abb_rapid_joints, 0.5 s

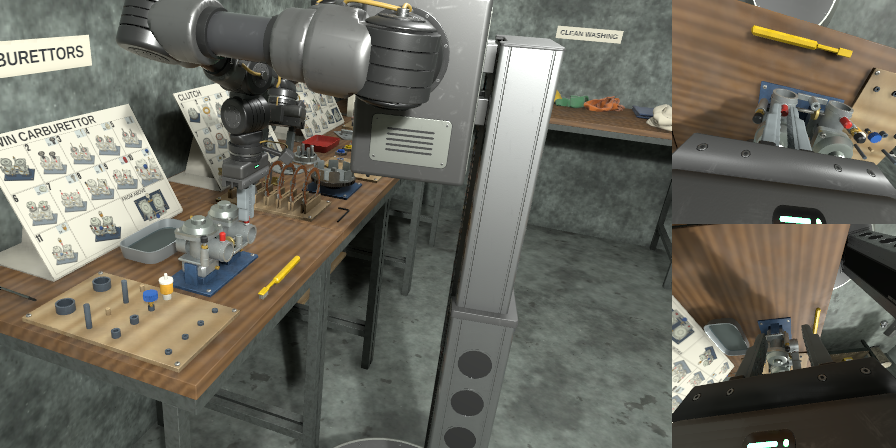R joints 93 50 -100 136 -63 -3 85, 378 -203 1048, 0 34 -94, -100 0 0, 48. L joints 94 -7 -112 107 -67 -3 15, 379 -23 976, 0 0 -100, 14 99 0, 11. Torso joints 855. Base. Camera -11 989 1428, 18 -90 -40, -97 -22 6
T_ROB_R: MoveAbsJ [92.7,49.7,-100.2,136.5,-63.2,-3.4,85.2], vmax, fine, tool0;
T_ROB_R: g_MoveTo 48.4;
T_ROB_L: MoveAbsJ [94.0,-7.2,-112.4,107.2,-66.7,-2.8,14.8], vmax, fine, tool0;
T_ROB_L: g_MoveTo 10.6;
Set_torso [855.1];
Set_base [0.0,0.0,0.0];

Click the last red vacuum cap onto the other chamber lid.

T_ROB_R: MoveAbsJ [92.7,49.7,-100.2,136.4,-63.2,-3.3,85.1], vmax, fine, tool0;
T_ROB_L: MoveAbsJ [93.0,-7.5,-113.1,106.4,-66.4,-3.5,14.2], vmax, fine, tool0;
T_ROB_L: g_MoveTo 0.0;
